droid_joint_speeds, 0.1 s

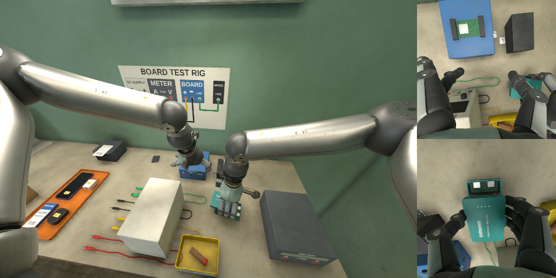R joints 108 11 -112 109 -67 10 13, 449 -8 50, 2 1 -100, -99 12 -1, 64, tips 0 -44 145, 23 38 146, 0 38 146, -23 38 146. L joints 128 34 -122 123 -61 -1 -101, 530 143 151, 37 -5 -93, -13 -99 0, 83, tips 0 51 145, 23 -98 133, 0 -50 146, -23 -101 131. Torso joints 672. Base. Camera 141 17 594, 79 15 -59, 18 -98 0

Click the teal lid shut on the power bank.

[-0.08, 0.14, -0.13, 0.14, 0.00, -0.16, -0.05, 0.61, 0.000, 0.120, -0.061, 0.000, -0.071, -0.022, 0.000, -0.080, -0.022, 0.000, -0.081, -0.023, 0.00, -0.01, 0.00, -0.01, 0.00, 0.00, 0.00, 0.35, 0.000, 0.000, 0.000, 0.000, 0.000, 0.000, 0.000, 0.000, 0.000, 0.000, 0.000, 0.000, -0.001, 0.000, 0.000, 0.00]
